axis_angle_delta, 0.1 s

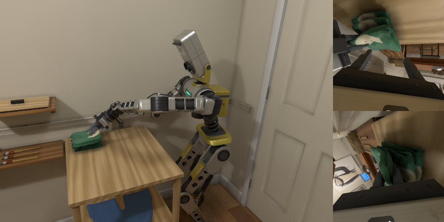R 706 -90 850, 75 28 -60, -59 -14 -80, 19. L 671 24 913, 69 -23 -69, 32 95 0, 88. Base. Camera 523 1240 1488, -20 -91 -36, -98 21 2

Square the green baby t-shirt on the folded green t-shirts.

right position: -0.4 -0.2 0.4; rotation: -0.70 0.48 -0.53 0.8
left position: 0.0 0.0 0.0
base: 0.0 0.0 0.0
